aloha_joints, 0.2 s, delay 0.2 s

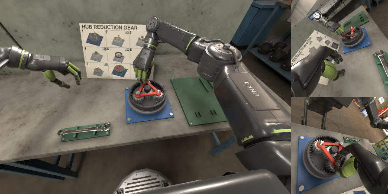R joints 92 12 -90 41 127 -104 -107, 530 -80 107, -1 1 -100, -78 62 2, 26, tips 15 26 124, 24 67 125, 7 67 126, -10 40 66, -22 39 59. L joints 59 54 -34 98 102 -82 -33, 479 223 170, 6 -17 -98, -34 93 -18, 26, tips 15 -27 124, 23 -67 126, 6 -67 125, -10 -40 66, -21 -39 59. Torso joints 357. Base. Head -9 50. Camera 100 -10 491, 63 -10 -77, -16 -99 0
[1.034, 0.947, -0.600, 1.712, 1.789, -1.431, -0.580, 0.27, 0.015, -0.027, 0.124, 0.023, -0.067, 0.126, 0.006, -0.067, 0.125, -0.010, -0.040, 0.066, -0.021, -0.039, 0.059, 1.599, 0.205, -1.568, 0.717, 2.211, -1.818, -1.869, 0.27, 0.015, 0.026, 0.124, 0.024, 0.067, 0.125, 0.007, 0.067, 0.126, -0.010, 0.040, 0.066, -0.022, 0.039, 0.059, 0.357, 0.000, 0.000, 0.000, -0.157, 0.874]

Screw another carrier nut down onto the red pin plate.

[1.046, 0.943, -0.601, 1.711, 1.790, -1.439, -0.571, 0.27, 0.015, -0.027, 0.124, 0.023, -0.067, 0.126, 0.006, -0.068, 0.125, -0.010, -0.040, 0.065, -0.021, -0.039, 0.059, 1.645, 0.037, -1.734, 0.479, 2.238, -1.999, -2.237, 0.16, 0.015, 0.030, 0.125, 0.024, 0.062, 0.125, 0.007, 0.060, 0.126, -0.010, 0.040, 0.066, -0.021, 0.039, 0.059, 0.353, 0.000, 0.000, 0.000, -0.156, 0.874]
